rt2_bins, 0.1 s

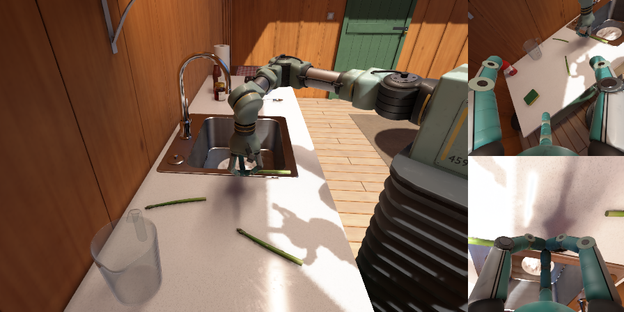R 330 -487 61, -1 -1 -100, 48 -88 0, 5, tips 0 -8 133, 6 3 133, -15 8 133. L 403 33 363, 36 -80 -47, -88 -46 11, 142, tips 0 82 147, 71 -41 147, -71 -41 147. Camera 790 3 540, -55 -65 -52, -76 65 0

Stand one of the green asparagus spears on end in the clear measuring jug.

0 129 128 133 127 126 129 255 128 128 128 128 128 128 128 128 128 128 128 128 128 128 128 0 128 128 128 128 128 128 128 128 128
